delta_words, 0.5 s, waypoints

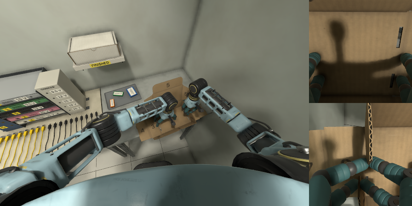R 226 639 348, 4 100 -9, -93 0 -37, 0, tips 19 3 123, 19 17 128, -19 6 129, -19 -9 129. L 69 666 297, 0 100 0, -93 0 -37, 109, tips 19 63 131, 19 -63 131, -19 -63 131, -19 63 131. Base. Head -7 57. Camera 1480, 0 84 54, 100 0 0

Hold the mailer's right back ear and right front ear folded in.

R left 13 down 19 near 3 tipaway 8 tipleft 3t500510493i500490497m500494497r500507497 L left 2 up 26 near 3 tipright 2 close 4t500498501i500502501m500503501r500498501 B500500500
